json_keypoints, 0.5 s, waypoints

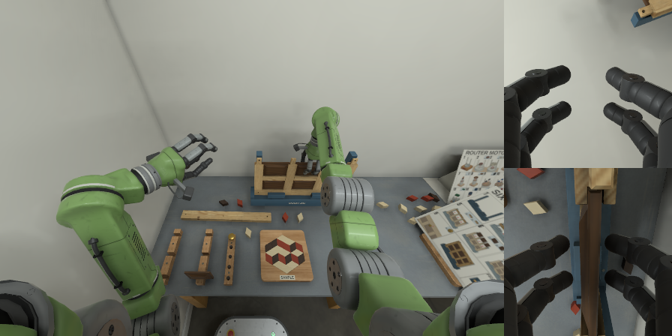R 677 -258 258, 3 2 -100, 100 2 3, 29, tips 18 -23 147, 18 23 147, -18 23 147, -18 -23 146. L 482 126 520, 80 -55 -23, 1 40 -92, 29, tips 18 23 147, 18 -23 147, -18 -23 147, -18 23 147. Base. Head 0 45. Camera 115 0 825, 71 0 -71, 0 -100 0
{"right": {"points": [674.1, -260.0, 378.1, 652.5, -258.6, 257.5, 702.0, -257.8, 258.8], "thumb": [18.4, -22.9, 146.6], "index": [18.4, 22.6, 146.6], "middle": [-18.4, 23.4, 146.7], "ring": [-18.4, -22.6, 146.1]}, "left": {"points": [385.9, 191.6, 547.4, 482.7, 135.3, 497.6, 482.0, 115.7, 542.9], "thumb": [18.0, 22.5, 147.0], "index": [18.4, -22.9, 146.8], "middle": [-18.4, -23.4, 146.9], "ring": [-18.4, 23.2, 146.8]}, "base": [0.0, 0.0, 0.000], "head": [-0.001, 0.785]}

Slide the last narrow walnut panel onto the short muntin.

{"right": {"points": [652.2, -259.7, 429.3, 626.3, -258.2, 308.7, 683.8, -257.3, 310.0], "thumb": [18.4, -26.9, 146.6], "index": [18.4, 26.5, 146.6], "middle": [-18.4, 27.3, 146.6], "ring": [-18.4, -26.5, 147.1]}, "left": {"points": [383.7, 197.1, 558.3, 480.4, 140.8, 508.6, 479.7, 121.2, 554.0], "index": [18.4, -22.9, 147.1], "middle": [-18.4, -24.1, 146.9], "ring": [-18.4, 23.9, 146.8]}}
